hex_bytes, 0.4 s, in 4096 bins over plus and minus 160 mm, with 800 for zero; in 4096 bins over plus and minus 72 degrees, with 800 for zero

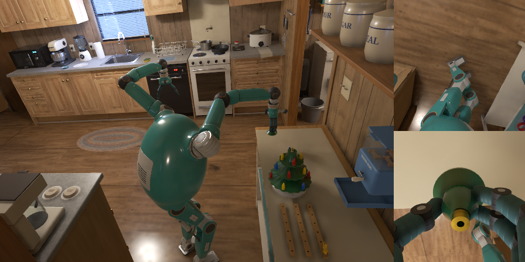R 368 853 1326, 0 100 1, -11 1 -99, 26, tips 0 -23 145, 12 21 146, -12 20 146. L -302 730 1722, 0 100 0, 99 0 11, 126, tips 0 75 145, 12 -74 147, -12 -74 147. Base. Camera 1000, -6 53 85, 99 12 0

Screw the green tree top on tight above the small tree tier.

866BED54F8007FD732E78800800800800800800800800800800800800800800800000800800800800800800800800800800800800
